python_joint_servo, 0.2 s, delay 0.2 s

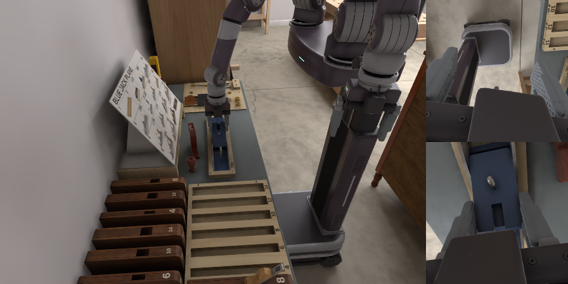R joints -32 66 21 69 0 24 -57, 438 48 80, -1 -1 -100, 100 -2 -1, 54. L joints 75 6 23 127 1 25 -2, 132 444 322, 0 -1 -100, 96 -28 0, 94. Torso joints 932. Base. Camera 479 946 716, -1 -79 -62, -100 5 -5
right.servo_j([-0.558, 1.148, 0.368, 1.210, 0.003, 0.424, -1.000])
right.gripper.move(0.054)
left.servo_j([1.306, 0.097, 0.409, 2.213, 0.013, 0.432, -0.028])
left.gripper.move(0.094)
torso.move(0.932)
base.move(0.000, 0.000, 0.000)

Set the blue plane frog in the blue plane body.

right.servo_j([-0.558, 1.172, 0.367, 1.193, 0.004, 0.418, -1.001])
right.gripper.move(0.044)
left.servo_j([1.307, 0.097, 0.409, 2.213, 0.014, 0.432, -0.029])
